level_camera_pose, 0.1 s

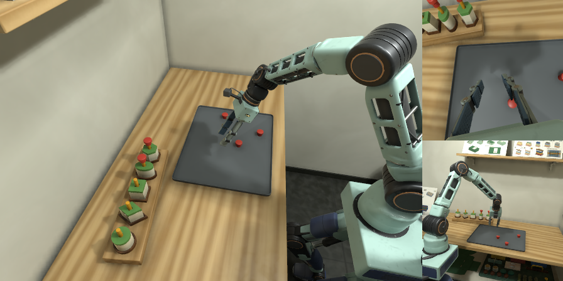R 58 681 697, -45 89 -4, -6 1 100, 52. Base. Camera 1606, 1 71 70, 100 -1 0
R514670424455589496494501600052 B500500500

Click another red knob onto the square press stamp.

R525674430455589498497501600052
